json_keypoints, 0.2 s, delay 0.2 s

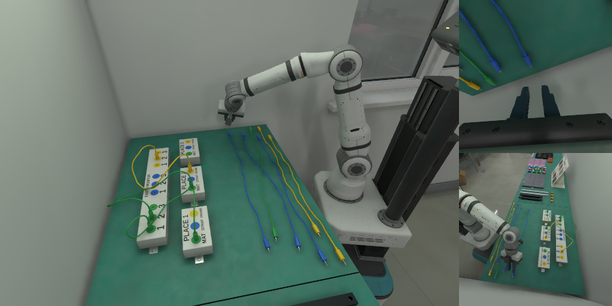R 580 -173 898, 17 -58 -80, 98 7 17, 20. Base. Camera 471 822 1424, 9 -81 -59, -99 -10 -1
{"arm": {"points": [558.8, -103.4, 993.0, 559.8, -174.4, 894.2, 599.3, -171.8, 900.9]}, "base": [0.0, 0.0, 0.000]}

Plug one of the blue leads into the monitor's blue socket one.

{"arm": {"points": [556.2, -92.3, 924.9, 559.7, -181.2, 841.9, 598.6, -171.3, 842.7]}}
